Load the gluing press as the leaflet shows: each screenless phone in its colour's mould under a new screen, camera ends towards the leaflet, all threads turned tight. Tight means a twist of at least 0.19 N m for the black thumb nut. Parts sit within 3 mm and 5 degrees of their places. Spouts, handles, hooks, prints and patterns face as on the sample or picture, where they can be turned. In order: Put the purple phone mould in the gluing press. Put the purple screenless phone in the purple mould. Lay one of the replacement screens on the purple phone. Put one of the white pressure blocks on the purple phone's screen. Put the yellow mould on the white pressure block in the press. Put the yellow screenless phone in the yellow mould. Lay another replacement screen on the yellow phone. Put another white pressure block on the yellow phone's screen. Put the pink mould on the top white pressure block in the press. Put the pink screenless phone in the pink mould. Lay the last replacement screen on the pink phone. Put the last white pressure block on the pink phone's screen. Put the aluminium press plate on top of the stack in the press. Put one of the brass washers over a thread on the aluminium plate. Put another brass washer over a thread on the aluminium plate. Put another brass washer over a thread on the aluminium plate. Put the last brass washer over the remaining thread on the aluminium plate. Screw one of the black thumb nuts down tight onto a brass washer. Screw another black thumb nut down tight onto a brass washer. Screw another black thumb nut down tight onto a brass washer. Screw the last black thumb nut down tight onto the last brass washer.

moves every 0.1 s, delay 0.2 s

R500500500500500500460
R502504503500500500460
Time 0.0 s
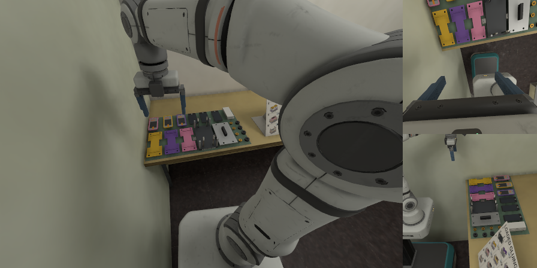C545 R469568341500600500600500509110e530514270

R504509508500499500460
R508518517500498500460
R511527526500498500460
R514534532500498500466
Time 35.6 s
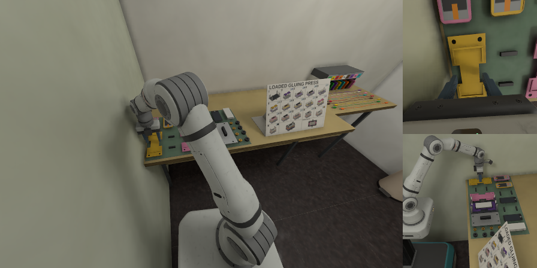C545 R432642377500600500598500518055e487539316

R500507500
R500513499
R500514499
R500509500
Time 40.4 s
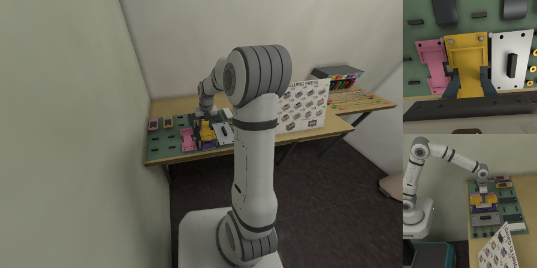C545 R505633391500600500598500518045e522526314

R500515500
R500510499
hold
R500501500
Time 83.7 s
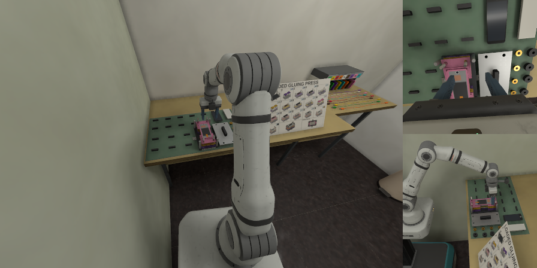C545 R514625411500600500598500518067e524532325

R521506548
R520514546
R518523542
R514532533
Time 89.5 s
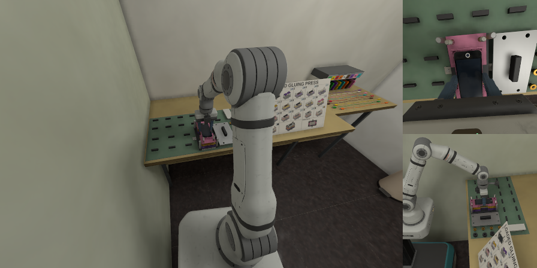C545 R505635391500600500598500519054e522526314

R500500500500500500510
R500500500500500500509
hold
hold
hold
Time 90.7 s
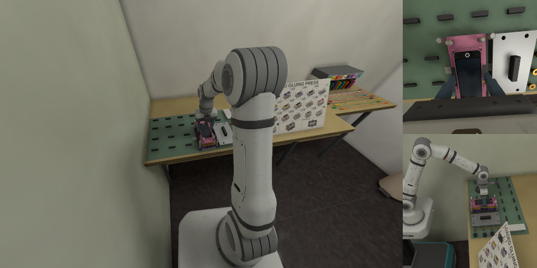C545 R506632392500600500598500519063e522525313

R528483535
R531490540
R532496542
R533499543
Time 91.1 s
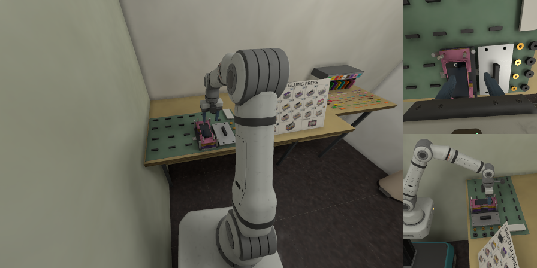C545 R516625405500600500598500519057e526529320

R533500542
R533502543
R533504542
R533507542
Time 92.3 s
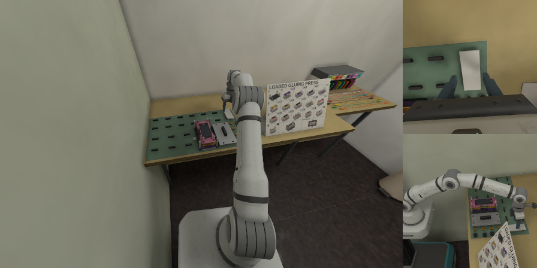C545 R548641445500600499598500519057e539564354

hold
hold
R501506500
R501511500
R501513500
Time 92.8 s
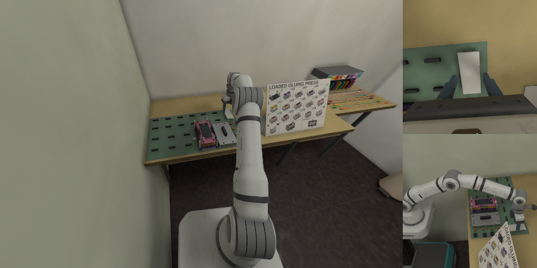C545 R548644445500600500598500519057e539564354

R500509500
R500505500
hold
hold
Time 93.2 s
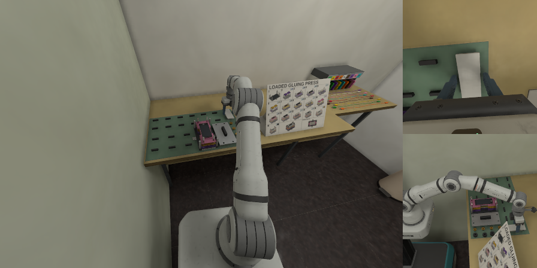C545 R549647445500600500598500519057e539566355

hold
hold
R500500499500500500483
hold
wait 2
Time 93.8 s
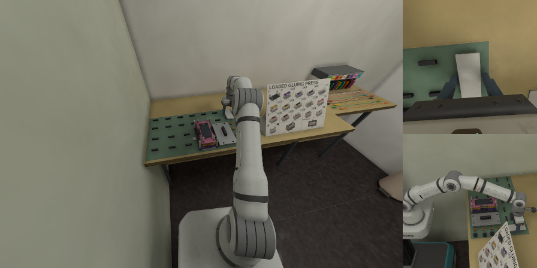C545 R549647445500600500598500519052e539565355

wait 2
R500498500
R500490500
R499480498
R495466494
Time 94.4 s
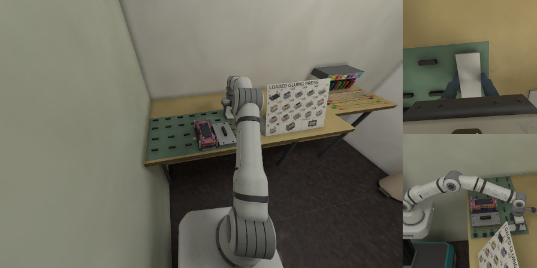C545 R549647445500600500598500519047e539565355

R490456488
R483454479
R477459469
R471469462
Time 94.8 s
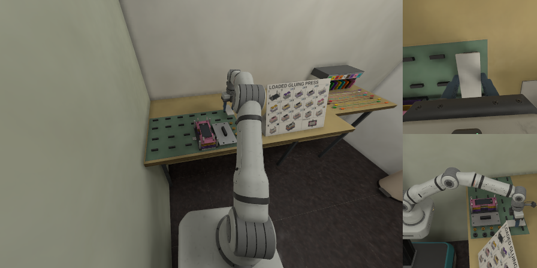C545 R545631440500600500598500519047e537556349

R468478458
R466488456
R465493454
R464497454
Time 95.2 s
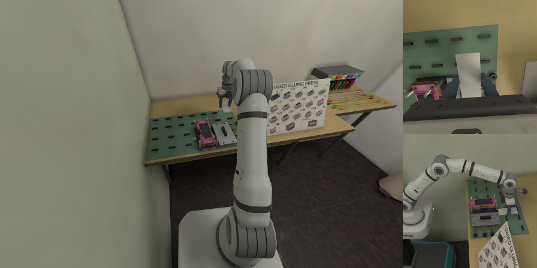C545 R534622427500600500598499519047e531539334

R464499454
R464501454
R465504455
R468513459
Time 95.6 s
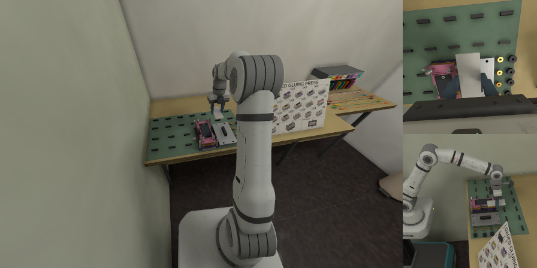C545 R519621408501600500598499519047e526528319

R473521465
R482524477
R491521488
R497514497
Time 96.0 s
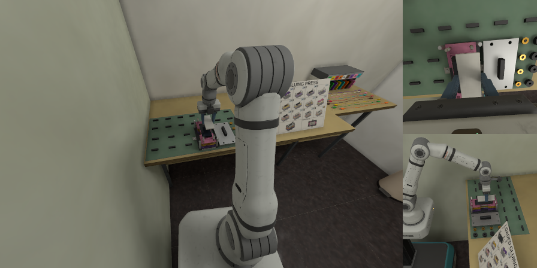C545 R507627393501600500598499519047e523525312

hold
hold
hold
hold
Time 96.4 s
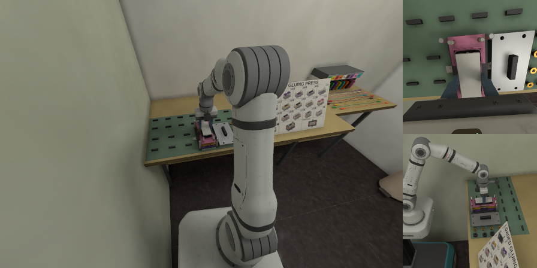C545 R505632391500600500598500519047e522525313

R500503499
R501506499
R501507499
R500505500
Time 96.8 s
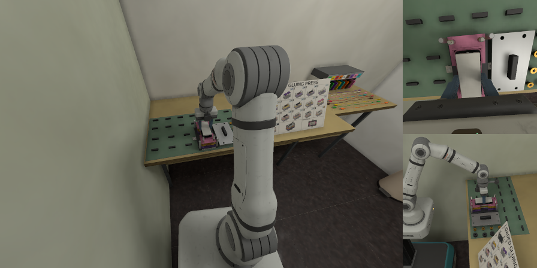C545 R505633391500600500598500519047e522525313

R500503500
hold
hold
hold
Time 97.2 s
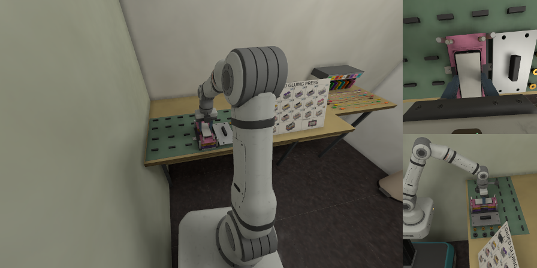C545 R506634391500600500598500519047e522526314

R500500499500500500510
R500500499500500500508
hold
hold
hold
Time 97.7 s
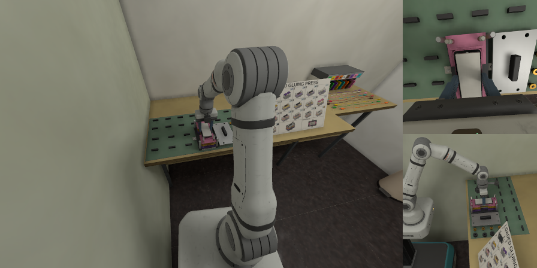C545 R506634391500600500598500519057e522526314

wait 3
R501493500
R503487501
R511486503
R520491504500500500472
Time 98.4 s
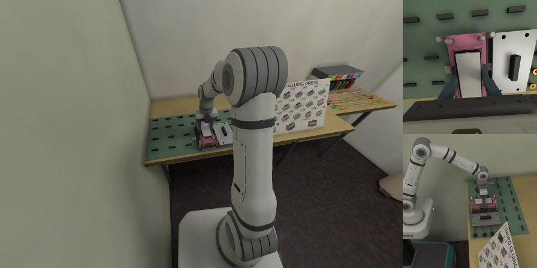C545 R506633391500600500598500519055e522525312

R530496506
R537499507
R542500508
R542502509
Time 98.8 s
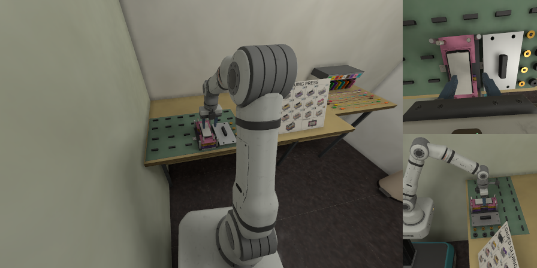C545 R515629393500600500598500519045e526525313

R538507508
R531513506
R520517504
R510516502
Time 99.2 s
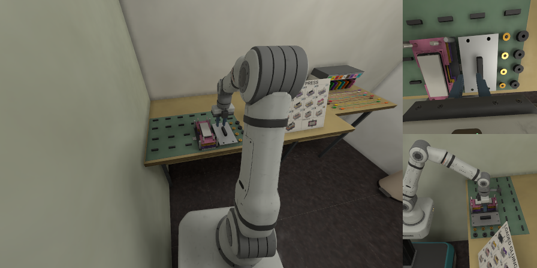C545 R531631396500600500598500519027e532526316

R503511500
hold
R500500500
hold
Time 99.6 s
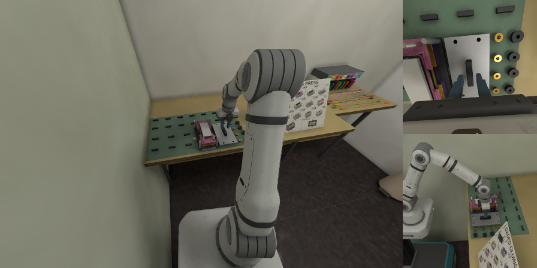C545 R535637396500600500598500519027e533528318

hold
R500506500
R499512500
R499516500
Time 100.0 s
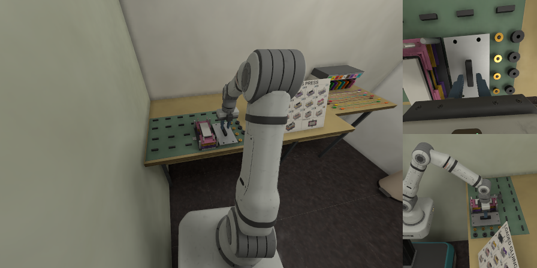C545 R535637397500600500598500519027e533528318

R500515500
R500513499
R500509499
R500504500
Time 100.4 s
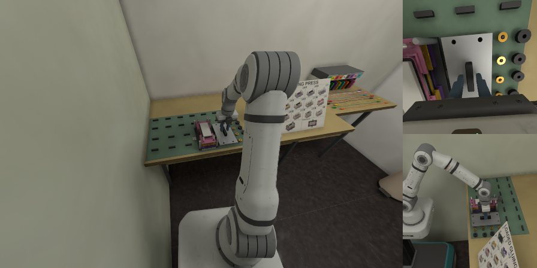C545 R535643397500600500598500519027e533530321

hold
hold
hold
R500499499500500500480
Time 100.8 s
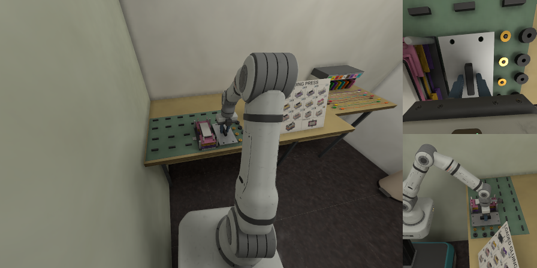C545 R535645397500600500598500519027e533530322

hold
R500500500
hold
hold
hold
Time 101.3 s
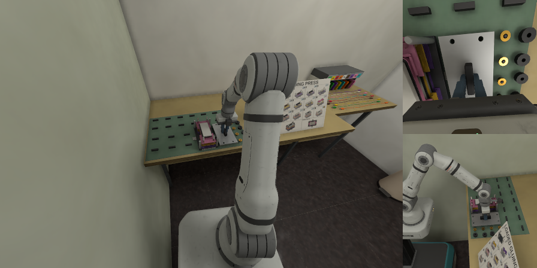C545 R535645397500600500598500519016e533530322

R500499500
R500492500
R500483500
R499470500
R498460499
R493454498
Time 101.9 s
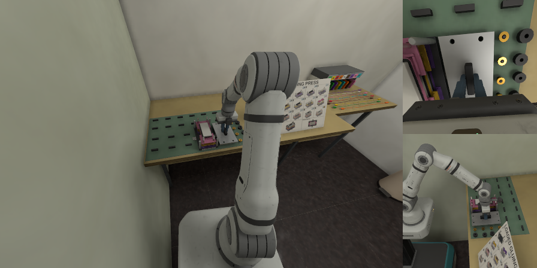C545 R535640396500600500598500519015e533528319

R486455497
R473468494
R463481493
R461492492
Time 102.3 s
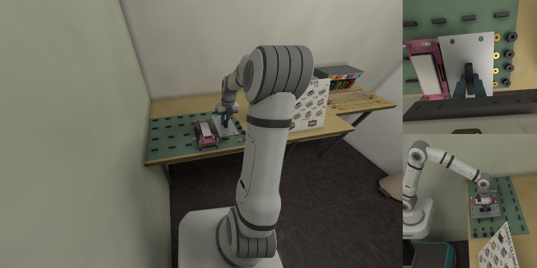C545 R531623396500600500598500519015e530524311

R463497493
R466501493
R468502493
R474504495
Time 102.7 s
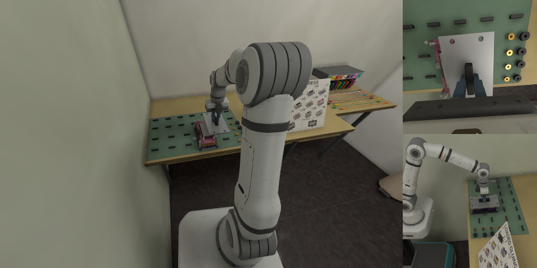C545 R515621393501600500598500519015e525523309

R482505496
R490504498
hold
hold
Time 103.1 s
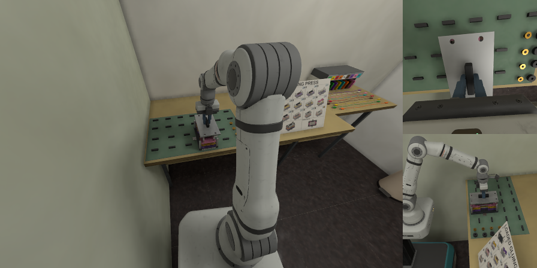C545 R506623391500600500598500519015e523523309

hold
hold
R501502499
R501506499
R500509499
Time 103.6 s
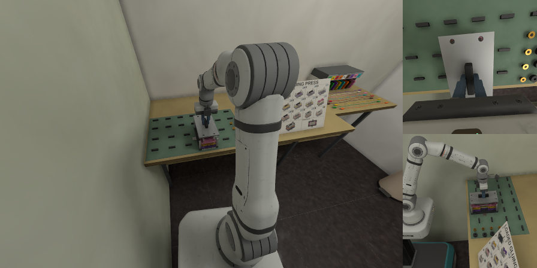C545 R505623391500600500598500519015e523523309

R500510499
R500510499
R500509500
R500505500
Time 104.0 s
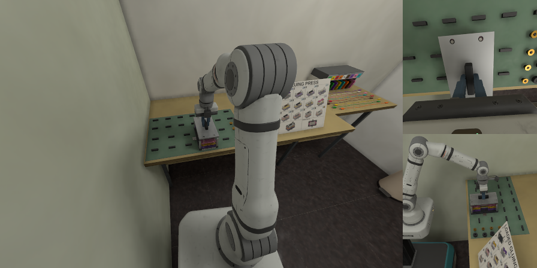C545 R505627391500600500598500519015e522524311

hold
hold
hold
hold
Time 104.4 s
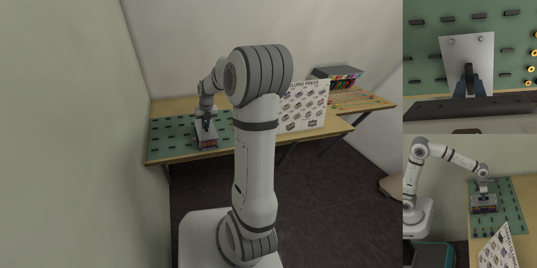C545 R505629391500600500598500519015e522525311

R500500500500500500510
R500500500500500500508
hold
hold
hold
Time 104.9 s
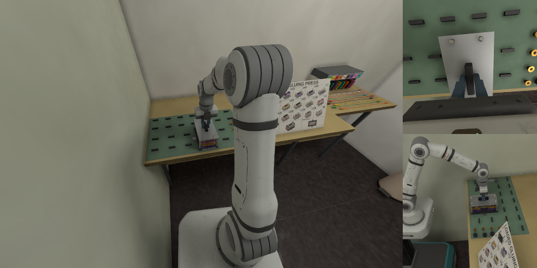C545 R505629391500600500598500519023e522525311

hold
R500492499500500500505
R501483499
R504479499
R509481499
R519488497
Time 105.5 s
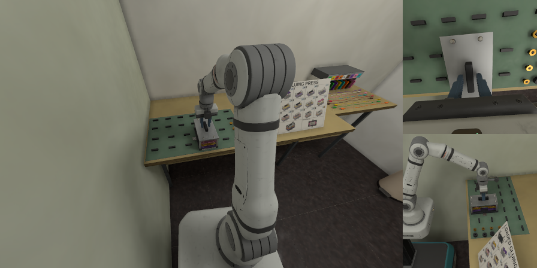C545 R506625391500600500598500519028e523523309

R529495495
R540500493
R547500492
R551500491
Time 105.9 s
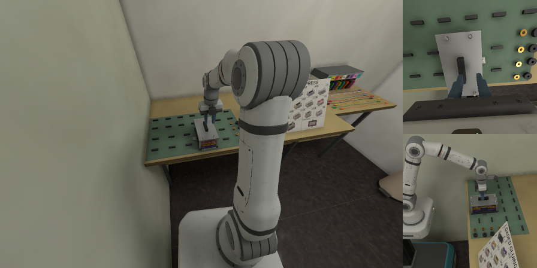C545 R514621389500600500598500519028e527522306

R552501491
R552505491
R551510492500501500500
R547519492
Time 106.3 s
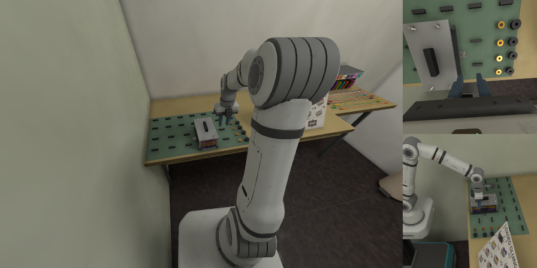C545 R535621386500600500598500519028e533520302

R542528493
R531537495
R521540497
R510534498
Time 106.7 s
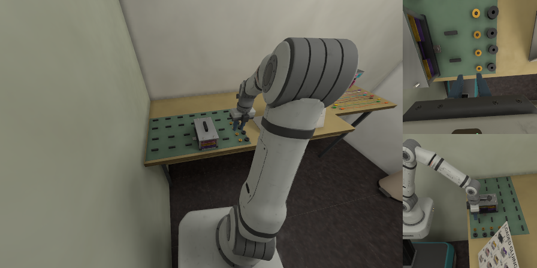C545 R553630382499600500598501518028e539522306

R504524499
R501512500
R500505500
R500500500
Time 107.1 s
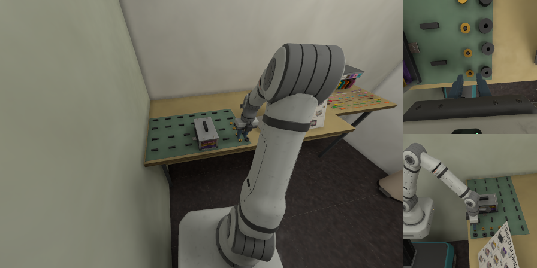C545 R557643382499600500598501518028e541525312

hold
hold
hold
R500505500
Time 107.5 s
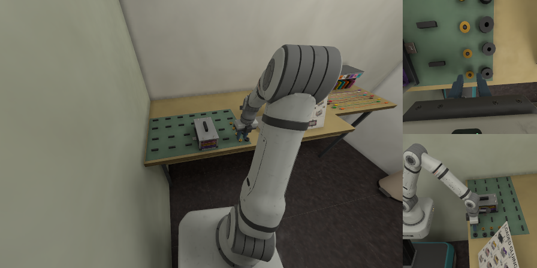C545 R557643382500600500598500518028e541525312

R500510500
R500511500
R500508500
hold
R500502500
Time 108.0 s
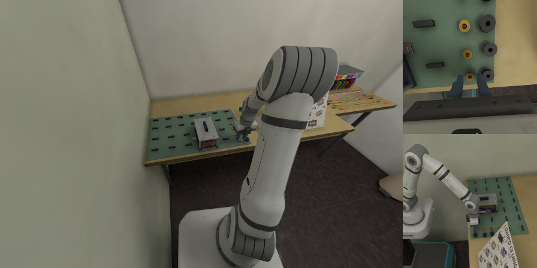C545 R557647382500600500598500518028e542526314

hold
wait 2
R500500500500500500485
hold
hold
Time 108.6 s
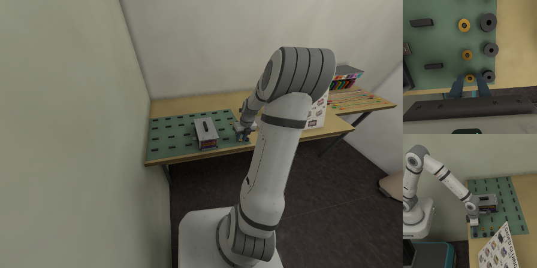C545 R557647382500600500598500518028e542526314

hold
hold
hold
R500494500500500500494
R499486500
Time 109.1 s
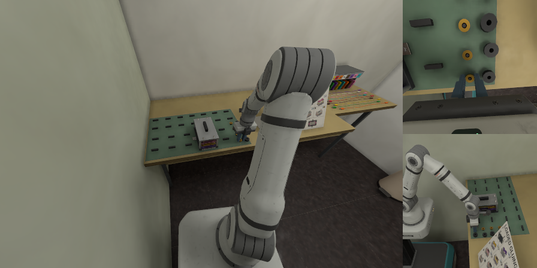C545 R557648382500600500598500518019e542526314

R496473499
R492461497
R483455495
R471457492
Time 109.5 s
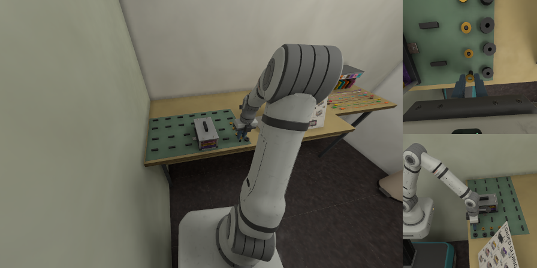C545 R555638381500600500598500518019e540523308

R460467491
R454479489
R453491489
R456498490
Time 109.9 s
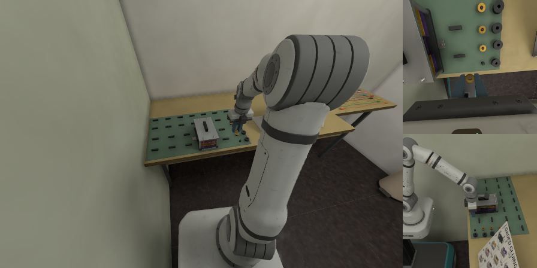C545 R541624378500600500598500518019e534519298

R460501491
R462502491
R466503492
R472505494
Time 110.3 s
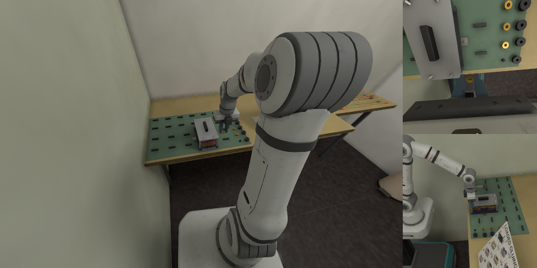C545 R522624374500600500598500518019e530518294

R482505496
R492503498
R498501499
hold
